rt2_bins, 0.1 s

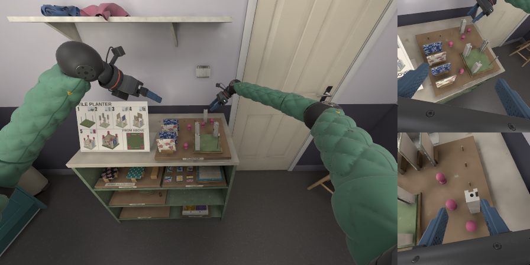R 1012 -280 157, 11 70 -70, 99 -16 -1, 54. L 676 76 411, 53 -53 -66, -69 -72 2, 110. Base. Camera 151 -18 622, 78 -15 -61, -19 -98 0

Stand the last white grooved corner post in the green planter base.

0 133 129 124 128 128 128 129 128 128 128 128 128 128 0 128 128 128
